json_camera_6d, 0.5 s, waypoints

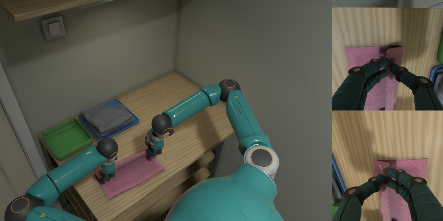R -65 173 1211, -20 52 83, 51 78 -37, 0, tips 0 -12 146, 12 5 147, -12 5 147. L -246 249 1117, -21 52 82, -51 -78 37, 0, tips 0 12 146, 12 -5 147, -12 -4 147. Base. Camera 1820, 4 -74 -67
{"right": {"position": [-0.065, 0.173, 1.211], "rotation": [0.838, -0.347, 0.421, 0.508, 0.778, -0.370], "gripper": 0.000, "thumb": [0.000, -0.012, 0.146], "index": [0.012, 0.005, 0.147], "middle": [-0.012, 0.005, 0.147]}, "left": {"position": [-0.246, 0.249, 1.117], "rotation": [-0.834, 0.343, -0.431, -0.509, -0.779, 0.365], "gripper": 0.000, "thumb": [0.000, 0.012, 0.146], "index": [0.012, -0.005, 0.147], "middle": [-0.012, -0.004, 0.147]}, "base": [0.000, 0.000, 0.000]}

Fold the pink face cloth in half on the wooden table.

{"right": {"position": [-0.056, 0.197, 1.213], "rotation": [0.839, -0.347, 0.420, 0.497, 0.803, -0.330], "gripper": 0.000, "thumb": [0.000, 0.004, 0.140], "index": [0.012, -0.005, 0.142], "middle": [-0.012, -0.007, 0.142]}, "left": {"position": [-0.236, 0.273, 1.119], "rotation": [-0.834, 0.346, -0.429, -0.500, -0.802, 0.326], "gripper": 0.000, "thumb": [0.000, -0.002, 0.140], "index": [0.012, 0.006, 0.142], "middle": [-0.012, 0.007, 0.142]}, "base": [0.000, 0.000, 0.000]}
